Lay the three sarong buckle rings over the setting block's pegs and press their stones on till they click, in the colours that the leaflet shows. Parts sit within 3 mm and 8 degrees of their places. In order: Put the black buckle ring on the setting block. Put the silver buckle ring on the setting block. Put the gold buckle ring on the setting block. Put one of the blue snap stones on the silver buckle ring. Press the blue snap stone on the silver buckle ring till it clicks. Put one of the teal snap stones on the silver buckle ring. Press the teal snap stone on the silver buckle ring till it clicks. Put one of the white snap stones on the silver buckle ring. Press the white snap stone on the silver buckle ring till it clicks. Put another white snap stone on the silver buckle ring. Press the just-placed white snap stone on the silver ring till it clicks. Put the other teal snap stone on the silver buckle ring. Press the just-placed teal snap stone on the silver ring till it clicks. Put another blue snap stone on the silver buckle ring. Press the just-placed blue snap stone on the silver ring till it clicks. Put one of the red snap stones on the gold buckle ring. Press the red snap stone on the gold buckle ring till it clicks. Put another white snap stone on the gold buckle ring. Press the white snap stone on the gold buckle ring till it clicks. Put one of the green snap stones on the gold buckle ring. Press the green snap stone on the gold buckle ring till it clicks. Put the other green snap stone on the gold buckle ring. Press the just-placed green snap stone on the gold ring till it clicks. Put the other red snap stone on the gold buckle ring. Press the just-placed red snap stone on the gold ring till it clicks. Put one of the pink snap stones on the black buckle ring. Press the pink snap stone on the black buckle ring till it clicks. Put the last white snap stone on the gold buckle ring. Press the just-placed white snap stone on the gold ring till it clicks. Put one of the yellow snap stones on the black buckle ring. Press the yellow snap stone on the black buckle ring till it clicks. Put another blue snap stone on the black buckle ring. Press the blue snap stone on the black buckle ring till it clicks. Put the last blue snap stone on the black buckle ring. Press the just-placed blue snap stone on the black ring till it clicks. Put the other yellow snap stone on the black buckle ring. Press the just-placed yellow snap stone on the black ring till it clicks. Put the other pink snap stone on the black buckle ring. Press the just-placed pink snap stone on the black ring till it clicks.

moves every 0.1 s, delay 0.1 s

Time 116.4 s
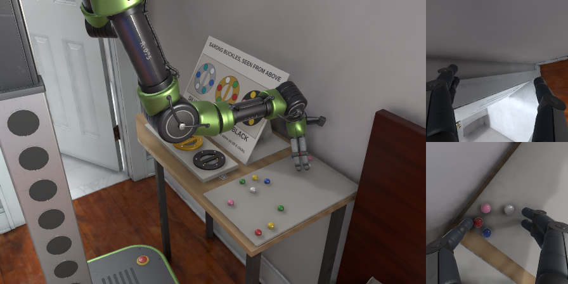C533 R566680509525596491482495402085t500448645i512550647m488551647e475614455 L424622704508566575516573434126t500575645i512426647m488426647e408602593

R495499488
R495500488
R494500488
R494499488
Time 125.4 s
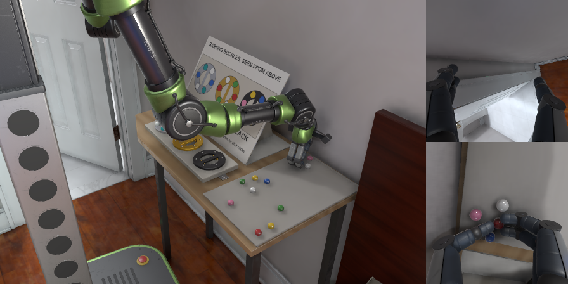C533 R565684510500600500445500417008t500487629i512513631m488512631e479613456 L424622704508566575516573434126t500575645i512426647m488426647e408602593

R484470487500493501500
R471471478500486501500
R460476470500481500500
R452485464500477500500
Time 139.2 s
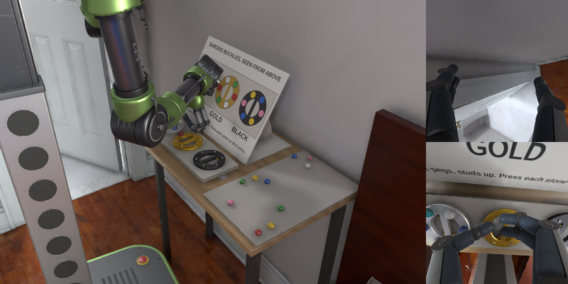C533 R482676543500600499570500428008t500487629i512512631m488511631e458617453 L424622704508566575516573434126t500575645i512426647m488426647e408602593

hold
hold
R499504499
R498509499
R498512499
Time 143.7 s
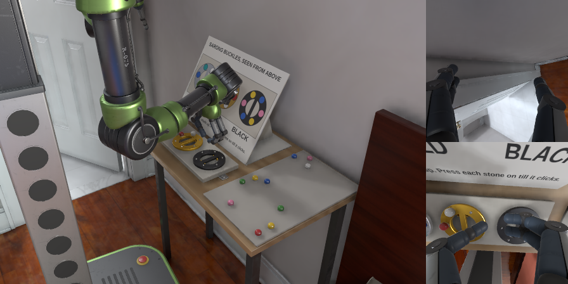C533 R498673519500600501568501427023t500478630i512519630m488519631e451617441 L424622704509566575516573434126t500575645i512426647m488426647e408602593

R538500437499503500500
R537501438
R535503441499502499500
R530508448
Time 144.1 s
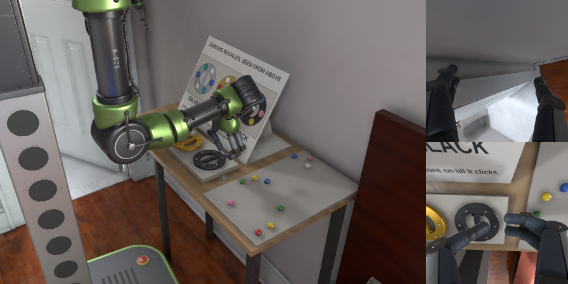C533 R511673499499600501566501425022t500479629i512519630m488519631e449617440 L424622704509566575516573434126t500575645i512426647m488426647e408602593

R524513458499501499500
R517516471
R509516484
R504512493
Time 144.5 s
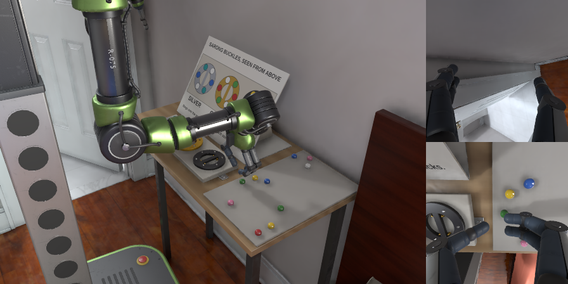C533 R518677486500600501565501424022t500479629i512519630m488519631e449617441 L424622704508566575516573434126t500575645i512426647m488426647e408602593

R501508497
R501504499
R500502499
hold
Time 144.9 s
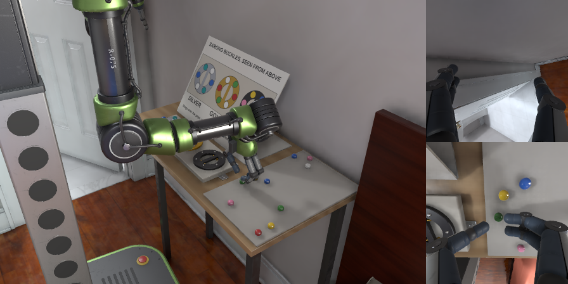C533 R519680485500600500565500424022t500479629i512519630m488519631e450617442 L424622704508566575516573434126t500575645i512426647m488426647e408602593

hold
R500504499
R500509499
R500513499
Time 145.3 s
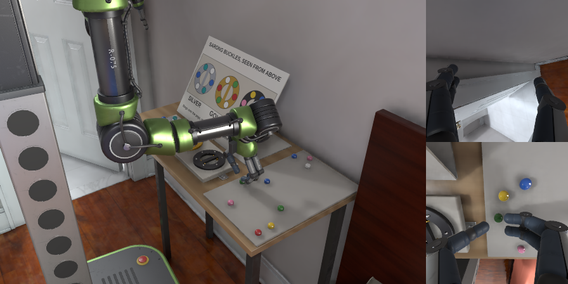C533 R519682485500600500565500424022t500479629i512519630m488519631e450617442 L424622704508566575516573434126t500575645i512426647m488426647e408602593

R500513499t500504500i500496500m500496500
R500511499t500505500i500495500m500495500
R499507499t500505500m500495500
R499504498t500505500i500495500m500495500
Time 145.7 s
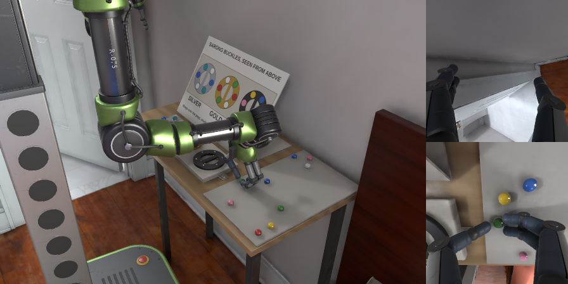C533 R519685485500600500565500424014t500484629i512515630m488515631e450617442 L424622704508566575516573434126t500575645i512426647m488426647e408602593

R499502499t500505500i500495500m500495500
Rt500505500i500495500m500495500
R500501499t500501500i500499500m500499500
Rt500502499i500499499m500499499
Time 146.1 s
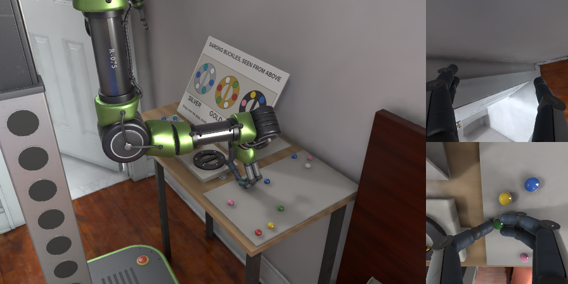C533 R519685485500600500565500424009t500486630i512512631m488512631e450617442 L424622704508566575516573434126t500575645i512426647m488426647e408602593

hold
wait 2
R500495498
R499488499
R495478503
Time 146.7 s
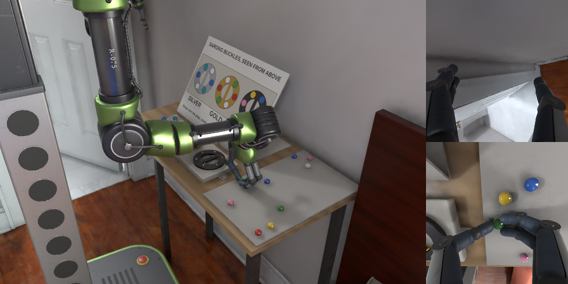C533 R519684485500600500565500424009t500487630i512513631m488512631e450617442 L424622704508566575516573434126t500575645i512426647m488426647e408602593

R489472509
R478471520500499500500
R467475530
R457483538500498501500
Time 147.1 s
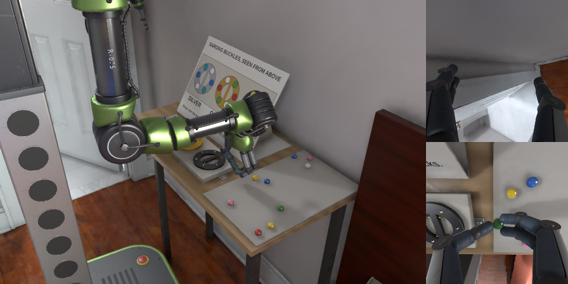C533 R514676491501600500565499424008t500487630i512513631m488512631e447617440 L424622704508566575516573434126t500575645i512426647m488426647e408602593

R453490543500498501500
R451496545501497501500
R451499545
R450499545501498500500
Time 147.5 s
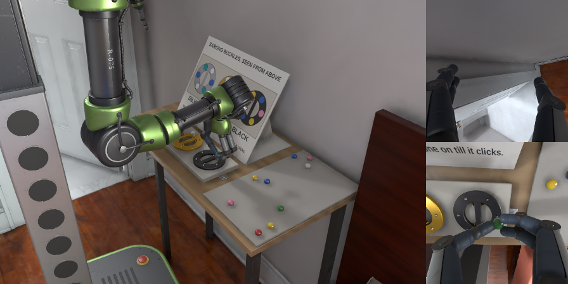C533 R498673505500600499567499426008t500487630i512513631m488512631e445617436 L424622704508566575516573434126t500575645i512426647m488426647e408602593

R450500545501498500500
R450500546
R452500545501498501500
R455500542501498501500
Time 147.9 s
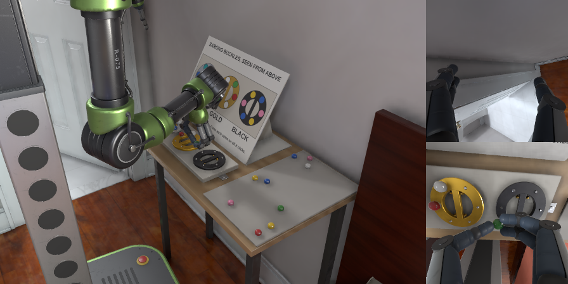C533 R482673520501600499569499427008t500487630i512513631m488512631e448617435 L424622704508566575516573434126t500575645i512426647m488426647e408602593

R460500537
R467502530
R474502523
R483504515
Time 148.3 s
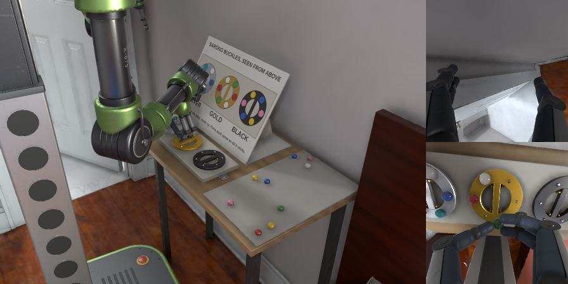C533 R470674531500600499570499428008t500487630i512513631m488512631e451617438 L424622704508566575516573434126t500575645i512426647m488426647e408602593

R491505507
R497505502
R499504500
R499503500501500500500
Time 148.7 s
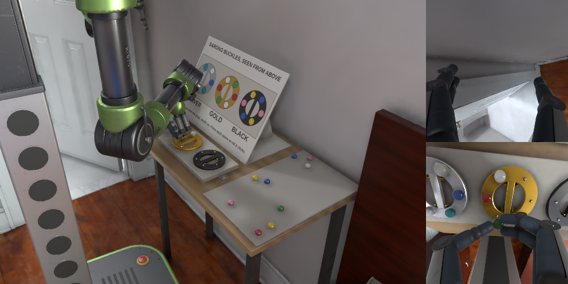C533 R468675533500600499570500428008t500487630i512513631m488512631e452617439 L424622704508566575516573434126t500575645i512426647m488426647e408602593

hold
hold
hold
R499504499
R499509500
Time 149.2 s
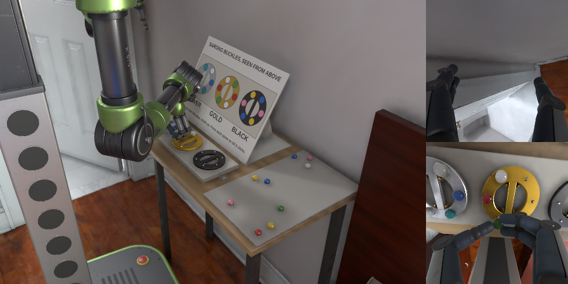C533 R468676534500600500570500428008t500487630i512513631m488512631e452617439 L424622704508566575516573434126t500575645i512426647m488426647e408602593

R498512500
R499511500
R499508499
R500506499
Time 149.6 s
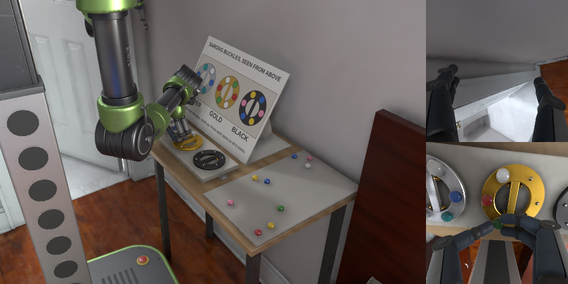C533 R468680534500600500570500428008t500487630i512513631m488512631e452617440 L424622704508566575516573434126t500575645i512426647m488426647e408602593

R500504499
R501502499t500501499m500499499
Ri500499500m500499500
Rt500499500i500501500m500501500
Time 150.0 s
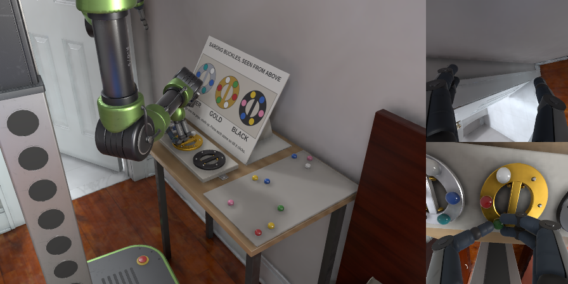C533 R468681534500600500570500428009t500486629i512513631m488512631e452617440 L424622704508566575516573434126t500575645i512426647m488426647e408602593

Rt500498500i500503500m500503500
Rt500497500i500504500m500504500
Rm500503500
Ri500501500m500502500
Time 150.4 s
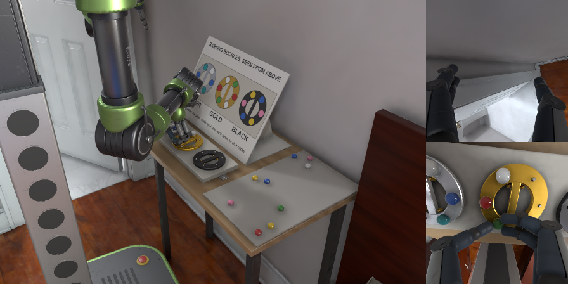C533 R468681534500600500570500428014t500484629i512515631m488514631e452617440 L424622704508566575516573434126t500575645i512426647m488426647e408602593

hold
hold
R500493499
R501488497
R505485493
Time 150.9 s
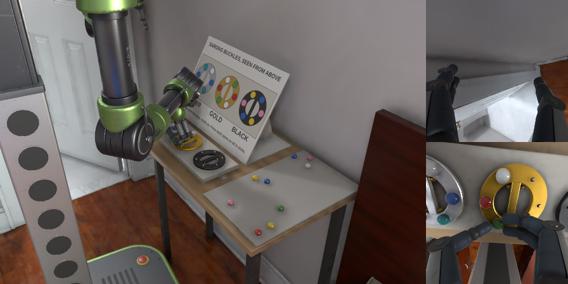C533 R468679534500600500570500428016t500483629i512516631m488516631e452617440 L424622704508566575516573434126t500575645i512426647m488426647e408602593

R508488489
R508493490
R505499493
R503505496
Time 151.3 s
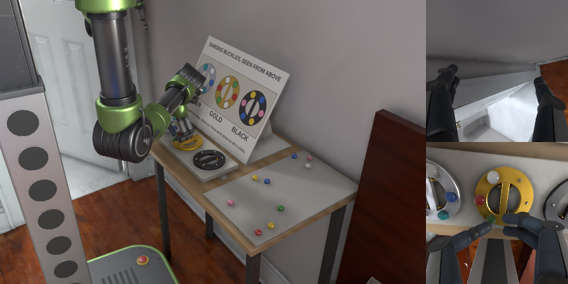C533 R471677531500600500570500428016t500483629i512516631m488516631e451617438 L424622704508566575516573434126t500575645i512426647m488426647e408602593

R501509498
R500513499
R500514499
R500514498t500498502
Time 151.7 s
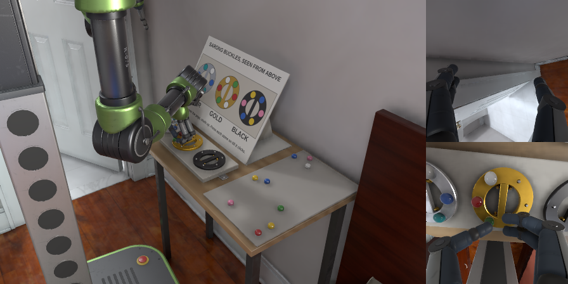C533 R471679532500600501570501428013t500486626i512516631m488516631e451617438 L424622704509566575516573434126t500575645i512426647m488426647e408602593

R500511497
Rt500495506
Rt500493507
Rt500492508
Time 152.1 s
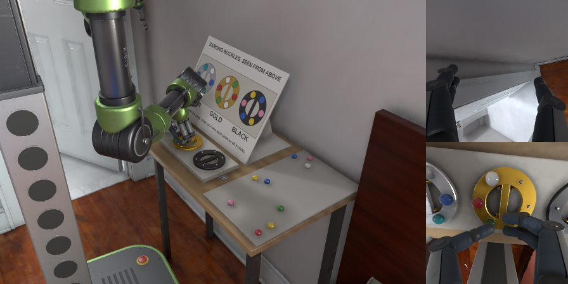C533 R471679532500600501570501428011t500488624i512516631m488516631e451617438 L424622704508566575516573434126t500575645i512426647m488426647e408602593

R500509496t500491509
Rt500490510
Rt500488510
R500509496t500484510i500503500m500503500
R500504496t500482510
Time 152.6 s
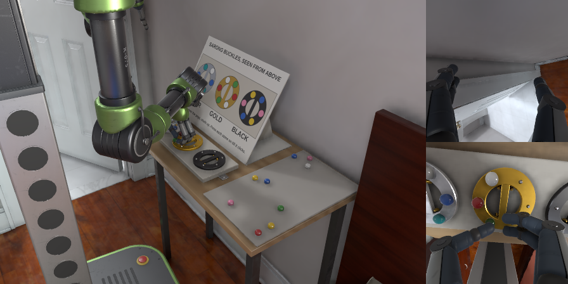C533 R471679532500600501570501428011t500487626i512516631m488516631e451617438 L424622704509566575516573434126t500575645i512426647m488426647e408602593

R500498496t500481510
R504492492t500481510
R509487486499502500500t500482508
R521487475499505500500t500494502
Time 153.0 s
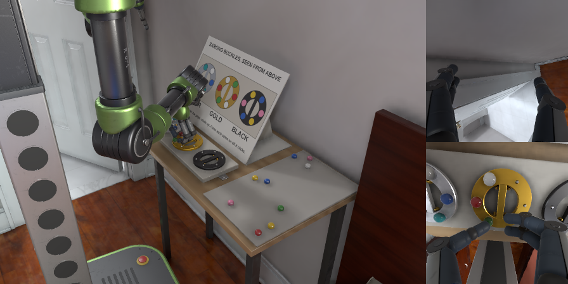C533 R472677530500600500569501428032t500469636i512519631m488519631e451617437 L424623704508566575516573434126t500575645i512426647m488426647e408602593

R533486464500507500500t500506496
R543491454500509499500t500511494
R548495448500510499500t500510495
R550498446499510499500t500506497
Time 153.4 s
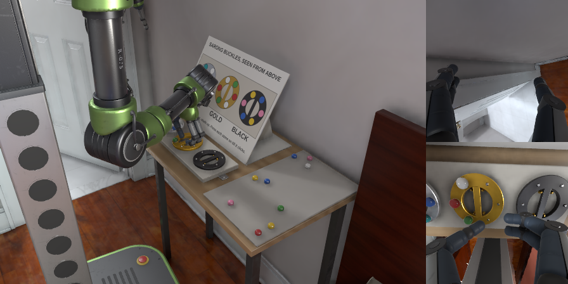C533 R482673519499600501564501423026t500476632i512519631m488519631e446616432 L424622704508566575516573434126t500575645i512426647m488426647e408602593

R551499445499510499500
R551500445499510500500
R552500445499510499500
R552500445499511499500
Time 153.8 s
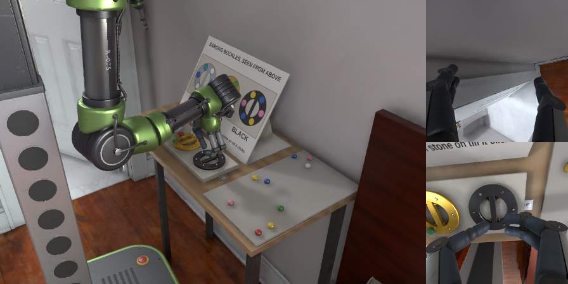C533 R499673502499600501554501416022t500480630i512519631m488519631e441616434 L424622704509566575516573434126t500575645i512426647m488426647e408602593

R552500445499511499500
R552500445499511499500
R552500445499510500500
R553500445499510500500
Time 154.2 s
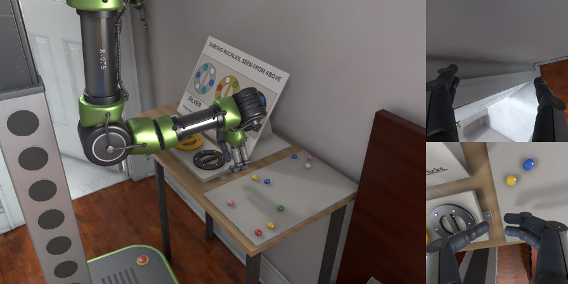C533 R516673484500600501544501410022t500480630i512519631m488519631e444617440 L424622704509566575516573434126t500575645i512426647m488426647e408602593

R552500445499510500500
R550502447499509499500
R547504450499507499500
R539509458
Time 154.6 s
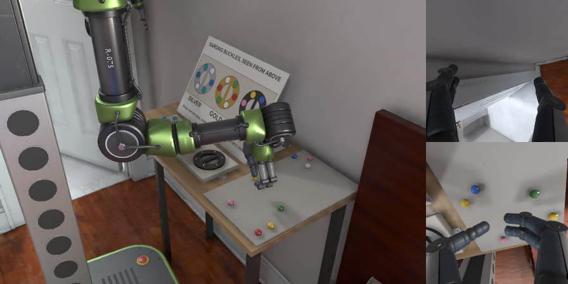C533 R533674467499600501534501406022t500480630i512519631m488519631e455617443 L424622704508566575516573434126t500575645i512426647m488426647e408602593

R531514467
R519516479
R509514489
R503510496
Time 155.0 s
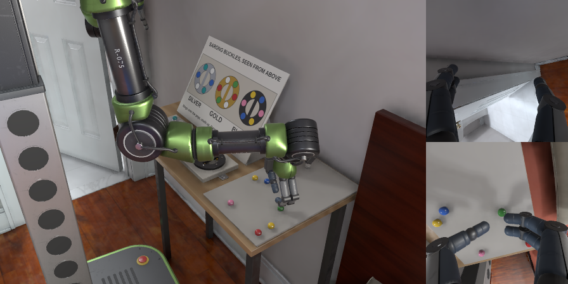C533 R543678457500600501532501405022t500480630i512519631m488519631e463617442 L424622704508566575516573434126t500575645i512426647m488426647e408602593

R500507499
hold
hold
hold
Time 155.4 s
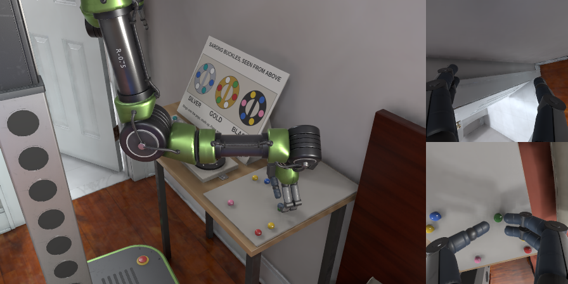C533 R543680457500600500532500405022t500480630i512519631m488519631e463617442 L424622704508566575516573434126t500575645i512426647m488426647e408602593

R499505499
R499509499
R499513499
R500513499t500505500i500496500m500496500
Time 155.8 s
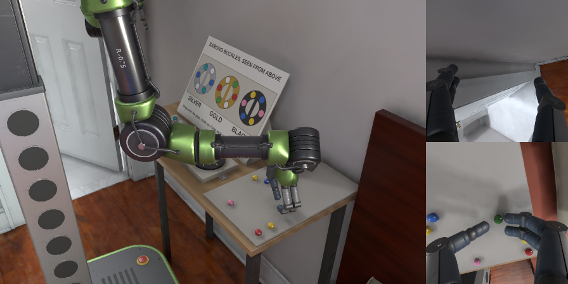C533 R543683457500600500532500405022t500480630i512519631m488519631e463617442 L424622704508566575516573434126t500575645i512426647m488426647e408602593

R500510499i500495500m500495500
R500507499t500505500i500495500m500495500
R499504499t500506500i500495500m500495500
Rt500505500i500495500m500495500
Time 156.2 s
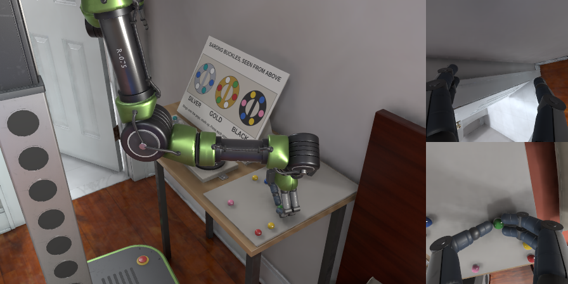C533 R543685457500600500532500405011t500485630i512514631m488514631e463617442 L424622704508566575516573434126t500575645i512426647m488426647e408602593

Rt500505500i500495500m500495500
Rt500501499i500499499m500499499
R500502498t500502498i500499498m500499498
hold
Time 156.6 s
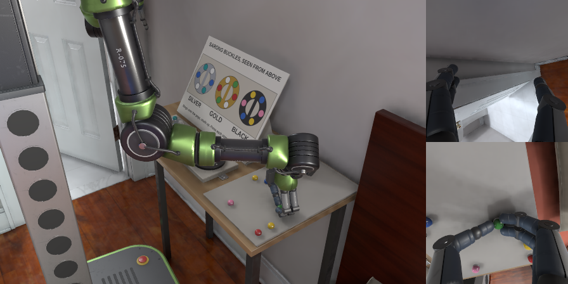C533 R543685457500600500532500405009t500487630i512512631m488512631e463617442 L424622704508566575516573434126t500575645i512426647m488426647e408602593

Rm500499499
hold
R500498499
R499492499
R497483502500499500500
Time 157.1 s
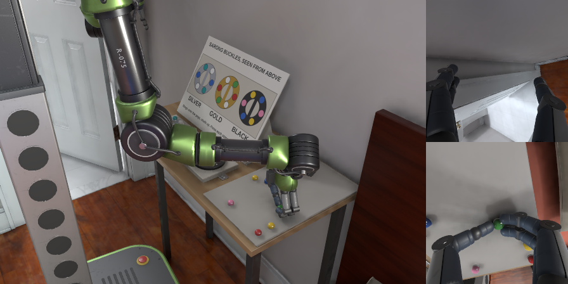C533 R543685457500600500532500405009t500487629i512513630m488512630e463617442 L424622704508566575516573434126t500575645i512426647m488426647e408602593

R493473508500498500500
R486470519500494500500
R477473532500490500500
R469480543500487500500
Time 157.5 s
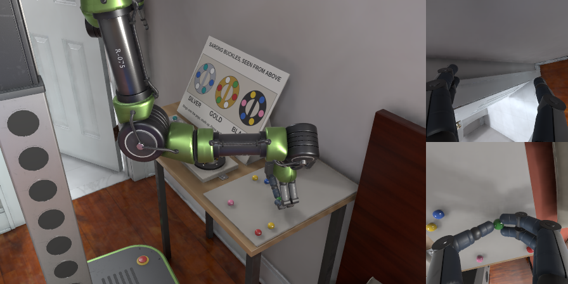C533 R541677461500600500535500406009t500487629i512513630m488512630e460617443 L424622704508566575516573434126t500575645i512426647m488426647e408602593

R463488550500485501500
R461493554500484500500
R459497555501483500500
R460499556501483500500
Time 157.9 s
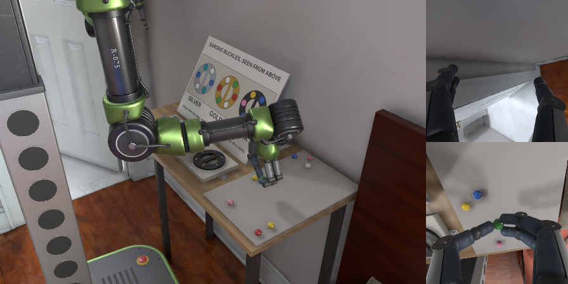C533 R529673477500600499550499414009t500487629i512513630m488512630e453617443 L424622704508566575516573434126t500575645i512426647m488426647e408602593

R459500555501483501500
R460500556501483501500
R459500556501483501500
R459500556501483501500
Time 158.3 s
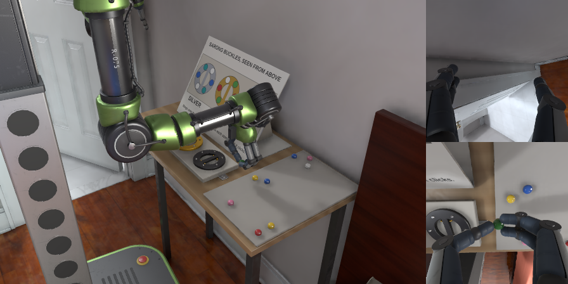C533 R516673496500600499566499425009t500487629i512513630m488512630e451617442 L424622704508566575516573434126t500575645i512426647m488426647e408602593

R459500556501483501500
R460500556502483500500
R460499556502483500500
R462500553501485501500
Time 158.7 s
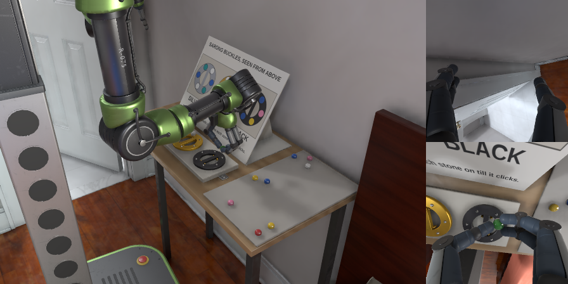C533 R503673514501600499579499439009t500487629i512513630m488512630e455617444 L424622704508566575516573434126t500575645i512426647m488426647e408602593

R465500549501488501500
R470501542501492501500
R475501535
R482503524
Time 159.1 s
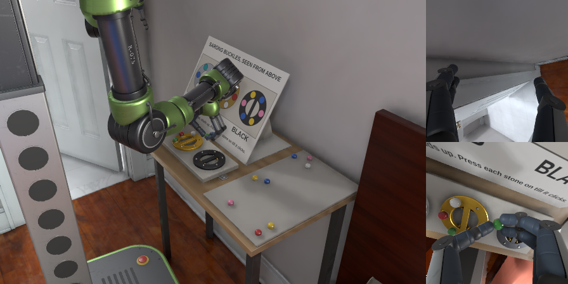C533 R491673530500600499587499450009t500487629i512513630m488512630e458617450 L424622704508566575516573434126t500575645i512426647m488426647e408602593

R489505514
R495505506
R499504502
R500503500
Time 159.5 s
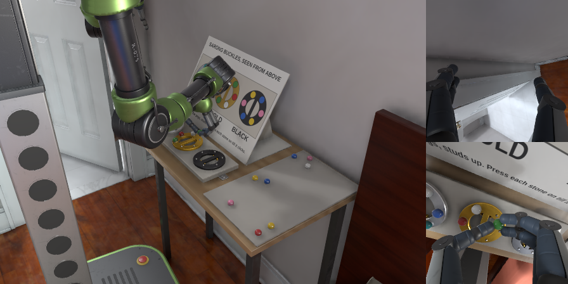C533 R488675535500600500587500451009t500487629i512513630m488512630e459617452 L424622704508566575516573434126t500575645i512426647m488426647e408602593

R500502499
hold
hold
hold
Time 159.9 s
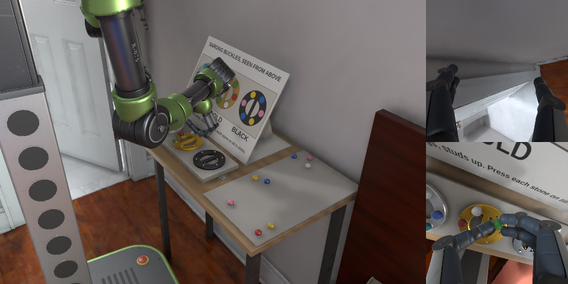C533 R488676535500600500587500451009t500487629i512513630m488512630e459617452 L424622704508566575516573434126t500575645i512426647m488426647e408602593

R499504499
R498508499
R498511499
R498511499
R499509499
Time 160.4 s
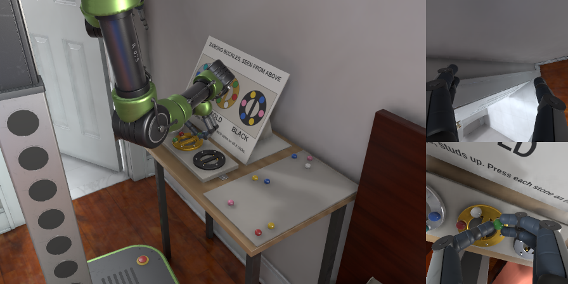C533 R487678535500600500587500451009t500487629i512513630m488512630e459617452 L424622704508566575516573434126t500575645i512426647m488426647e408602593

R500507499
hold
R500502499t500501500
Ri500499500m500499500
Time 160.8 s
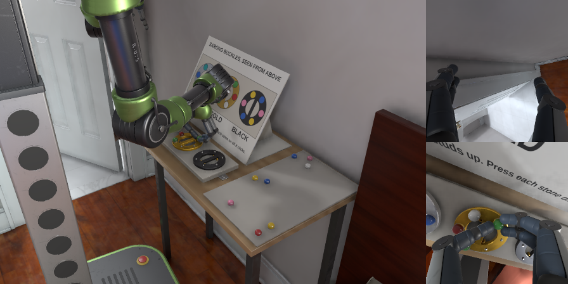C533 R487681535500600500587500451009t500487629i512513630m488512630e459617453 L424622704508566575516573434126t500575645i512426647m488426647e408602593

Rt500499500i500501500m500501500
Rt500498500i500503500m500502500
Rt500497500i500503500m500503500
hold
hold
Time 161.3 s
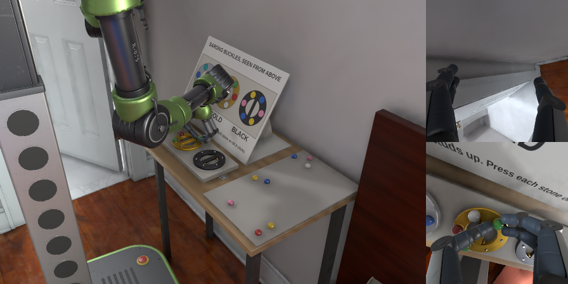C533 R487681535500600500587500451013t500485629i512515630m488514630e459617453 L424622704508566575516573434126t500575645i512426647m488426647e408602593

Rt500499500
R500498499t500499500
R501493498
R502487497
R507485494
